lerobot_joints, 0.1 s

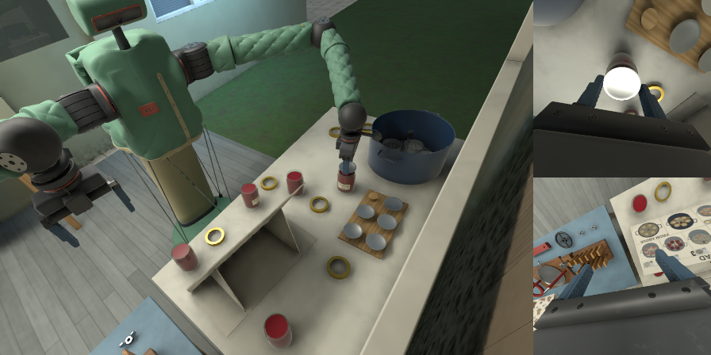R joints 117 63 -100 115 -73 98 -128, 655 -344 1205, 0 0 -100, 0 100 0, 110. L joints 94 60 -104 104 89 -78 67, 755 387 909, 0 0 -100, 40 -92 0, 62. Torso joints 655. Base. Camera 1180 -261 1621, -60 40 -70, 66 74 -14
{"right_j1.pos": 117.5, "right_j2.pos": 63.3, "right_j3.pos": -99.8, "right_j4.pos": 115.0, "right_j5.pos": -72.7, "right_j6.pos": 98.2, "right_j7.pos": -128.1, "right_grip.pos": 100, "left_j1.pos": 93.5, "left_j2.pos": 60.4, "left_j3.pos": -104.4, "left_j4.pos": 103.7, "left_j5.pos": 88.9, "left_j6.pos": -78.3, "left_j7.pos": 66.7, "left_grip.pos": 57, "t1.pos": 655.3, "forward.pos": 0.0, "left.pos": 0.0, "turn_left.pos": 0.0}

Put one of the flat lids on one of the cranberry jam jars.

{"right_j1.pos": 117.0, "right_j2.pos": 63.5, "right_j3.pos": -100.1, "right_j4.pos": 115.4, "right_j5.pos": -73.2, "right_j6.pos": 97.6, "right_j7.pos": -128.1, "right_grip.pos": 100, "left_j1.pos": 91.5, "left_j2.pos": 60.3, "left_j3.pos": -104.6, "left_j4.pos": 103.5, "left_j5.pos": 87.5, "left_j6.pos": -76.5, "left_j7.pos": 66.9, "left_grip.pos": 53, "t1.pos": 664.0, "forward.pos": 0.0, "left.pos": 0.0, "turn_left.pos": 0.0}
